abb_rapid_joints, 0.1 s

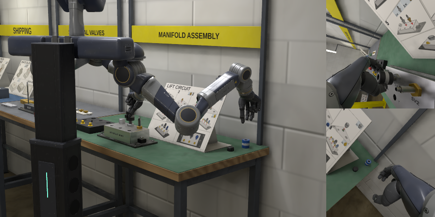R joints 89 60 -46 81 63 -87 -23, 403 -588 178, 0 0 -100, 99 -10 0, 49, tips 15 15 124, 24 79 125, 6 79 125, -10 40 66, -21 39 60. L joints -15 97 -119 72 71 -108 104, 481 26 131, -9 52 -85, -88 -45 -18, 35, tips 15 -21 124, 24 -71 125, 7 -71 125, -10 -43 56, -22 -42 51. Torso joints 662. Base. Camera -1443 -1138 571, 88 45 -18, 45 -89 0
T_ROB_R: MoveAbsJ [89.4,60.3,-46.5,80.6,63.1,-87.0,-23.4], vmax, fine, tool0;
T_ROB_R: g_MoveTo 49.4;
T_ROB_R: Set_thumb [15.0,14.7,124.3];
T_ROB_R: Set_index [23.7,78.9,125.2];
T_ROB_R: Set_middle [6.2,79.4,125.1];
T_ROB_R: Set_ring [-10.0,40.2,66.4];
T_ROB_R: Set_little [-21.1,39.2,59.5];
T_ROB_L: MoveAbsJ [-15.1,96.9,-119.4,72.4,71.4,-108.2,103.6], vmax, fine, tool0;
T_ROB_L: g_MoveTo 34.9;
T_ROB_L: Set_thumb [14.9,-21.5,124.3];
T_ROB_L: Set_index [23.6,-71.4,125.2];
T_ROB_L: Set_middle [6.5,-71.4,125.2];
T_ROB_L: Set_ring [-10.2,-42.7,55.5];
T_ROB_L: Set_little [-21.8,-41.9,50.7];
Set_torso [662.4];
Set_base [0.0,0.0,0.0];

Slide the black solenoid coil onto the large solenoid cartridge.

T_ROB_R: Set_thumb [15.1,14.9,124.3];
T_ROB_R: Set_index [23.8,78.4,125.4];
T_ROB_R: Set_middle [6.5,79.6,125.0];
T_ROB_R: Set_ring [-10.1,40.3,66.0];
T_ROB_R: Set_little [-21.3,39.2,58.9];
T_ROB_L: MoveAbsJ [-15.9,95.7,-121.1,71.5,71.6,-106.7,104.6], vmax, fine, tool0;
T_ROB_L: g_MoveTo 19.9;
T_ROB_L: Set_thumb [15.6,-40.5,120.1];
T_ROB_L: Set_index [22.5,-63.3,123.7];
T_ROB_L: Set_middle [6.3,-62.4,122.2];
T_ROB_L: Set_ring [-10.6,-42.2,56.0];
T_ROB_L: Set_little [-21.2,-41.4,51.2];
Set_base [0.0,0.1,0.0];
